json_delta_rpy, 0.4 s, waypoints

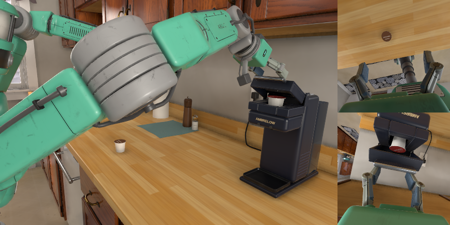R 730 -400 360, 87 -1 -49, 1 100 -1, 61. L 462 83 232, 0 0 -100, 0 -100 0, 116. Base. Camera 107 -783 398, 56 80 -23, 82 -57 2

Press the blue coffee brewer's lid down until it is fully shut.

{"right": {"position": {"x": -10.9, "y": 0.1, "z": -32.5}, "rotation": {"roll": 0.3, "pitch": 1.0, "yaw": 0.0}}, "left": {"position": {"x": 0.1, "y": -0.1, "z": 0.1}}, "base": {"forward": 0.0, "left": 0.1, "turn_left": 0.0}}
